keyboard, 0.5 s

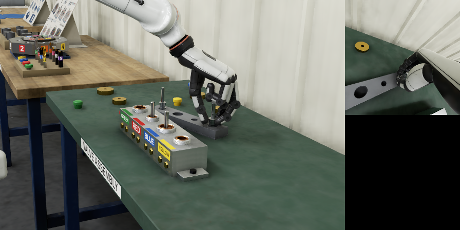R 116 375 1155, 3 100 0, 100 -3 -2, 14, tips 20 47 177, 34 82 179, 8 84 178, -14 58 82, -30 58 74. Base. Camera 1275, 1 31 95, 100 -3 0

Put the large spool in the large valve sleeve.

> a9 r34 x14 thumb 0 4 -1 index 0 -1 0 middle 0 -2 -1 ring -1 3 -2 little 0 1 -1
